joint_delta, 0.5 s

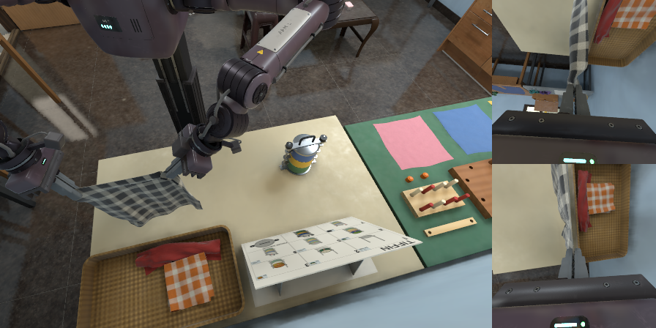R joints 99 20 -95 79 -72 11 39, 573 -7 337, 12 26 -96, 92 34 21, 2. L joints 111 76 -116 112 -43 25 -114, 498 205 347, 24 -66 -71, 94 35 0, 2. Torso joints 843. Base. Camera 746 410 844, -50 -5 -86, -11 99 1

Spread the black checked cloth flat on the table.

R499501501501500499500498 L499501500499501502499498 B500500500
